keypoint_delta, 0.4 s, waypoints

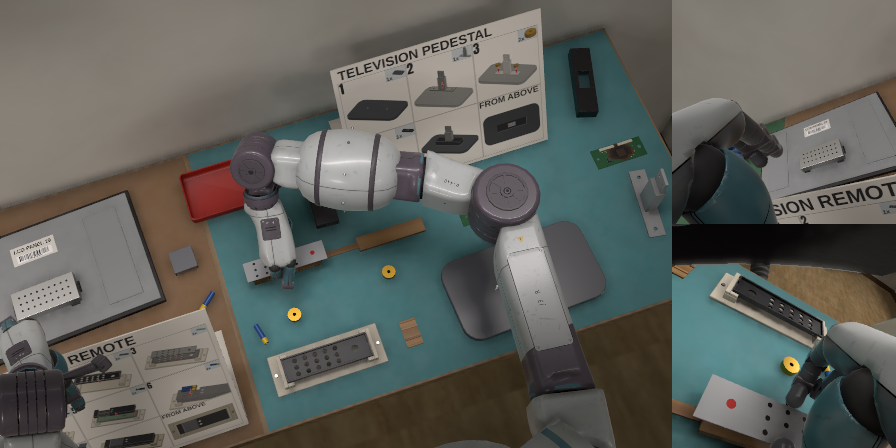R -157 1720 642, -1 100 1, 13 1 -99, 18, tips 24 31 134, 25 85 135, 8 54 83. L -488 1421 362, 0 100 0, 61 0 -79, 119, tips 21 14 152, 30 -130 154, 6 -130 154. Base. Camera 1757, -3 92 39, 100 3 0

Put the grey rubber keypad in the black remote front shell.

R506478487500500495499500504t500502499i500497500m500500502 B500500500
